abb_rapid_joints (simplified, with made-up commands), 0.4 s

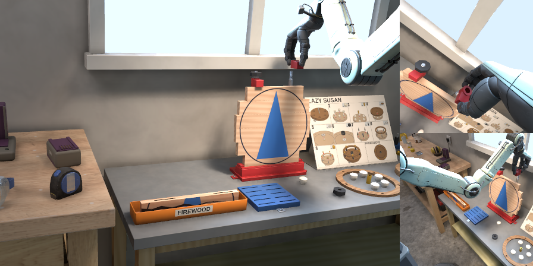R joints 29 45 88 6 -102 -8, 697 -300 431, -10 4 -99, 94 -31 -11, 42, tips 19 25 148, 31 86 150, 8 86 149, -13 51 68. Torso joints 733. Base. Camera -282 992 638, 72 -62 -31, -64 -77 6
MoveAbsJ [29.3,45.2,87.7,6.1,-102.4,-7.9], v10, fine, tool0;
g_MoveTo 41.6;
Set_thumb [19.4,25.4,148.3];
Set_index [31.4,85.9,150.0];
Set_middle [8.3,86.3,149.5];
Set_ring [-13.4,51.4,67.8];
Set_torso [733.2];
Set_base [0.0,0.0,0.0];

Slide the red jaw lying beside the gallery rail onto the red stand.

MoveAbsJ [28.5,46.7,83.6,5.5,-100.0,-7.4], v50, fine, tool0;
g_MoveTo 27.1;
Set_thumb [20.8,40.8,145.4];
Set_index [30.1,76.9,148.3];
Set_middle [8.2,78.7,147.4];
Set_ring [-13.3,50.6,68.3];
